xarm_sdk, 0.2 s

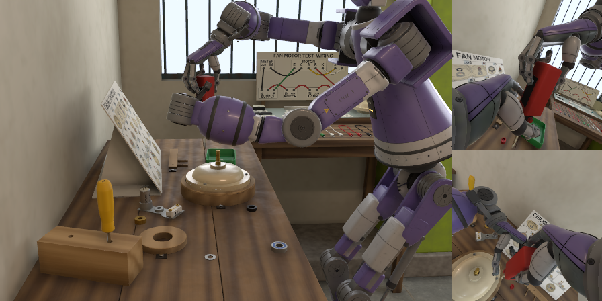R 533 -30 287, -1 2 -100, 97 25 -1, 39, tips 15 13 124, 26 63 126, 4 70 126, -10 43 55. L 531 -29 217, -59 -65 -48, -61 75 -26, 46, tips 15 -5 124, 15 -88 126, 6 -43 72, -10 -40 64. Base. Camera 574 1307 509, -8 -95 -29, -100 8 1
right.set_servo_cartesian([533.4, -29.6, 287.4, -179.7, -1.2, 104.3])
right.set_gripper_position(343)
right.move_thumb(14.6, 12.7, 124.3)
right.move_index(25.9, 63.3, 126.0)
right.move_middle(3.6, 69.6, 125.8)
right.move_ring(-10.2, 42.9, 55.5)
left.set_servo_cartesian([530.9, -28.7, 216.7, -151.7, -56.7, -164.8])
left.set_gripper_position(407)
left.move_thumb(15.3, -4.9, 124.5)
left.move_index(15.3, -88.2, 125.9)
left.move_middle(6.2, -43.4, 72.3)
left.move_ring(-9.7, -40.5, 63.8)
base.move(0.0, 0.0, 0.0)

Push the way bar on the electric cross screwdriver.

right.set_servo_cartesian([533.0, -29.7, 288.5, -179.7, -1.2, 104.3])
right.set_gripper_position(211)
right.move_thumb(18.5, 56.8, 111.2)
right.move_index(21.1, 42.5, 118.0)
right.move_middle(4.6, 48.2, 116.8)
right.move_ring(-10.2, 42.9, 55.4)
left.set_servo_cartesian([530.7, -28.7, 217.0, -151.7, -56.7, -164.8])
left.set_gripper_position(414)
left.move_thumb(15.5, -4.0, 124.4)
left.move_index(15.4, -88.8, 125.8)
left.move_middle(6.2, -43.3, 73.9)
left.move_ring(-9.7, -40.6, 65.2)
base.move(0.1, 0.1, 0.0)
